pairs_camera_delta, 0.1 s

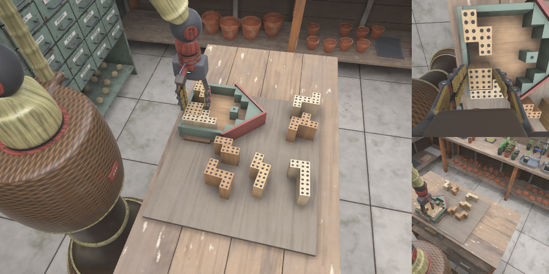R -34 -107 968, 6 62 79, 97 16 -20, 63. Base. Camera 1646, -6 -62 -78

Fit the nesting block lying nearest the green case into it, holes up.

position x=-1 y=-2 z=-3 | base forward=+0 left=+0 turn_left=+0.0
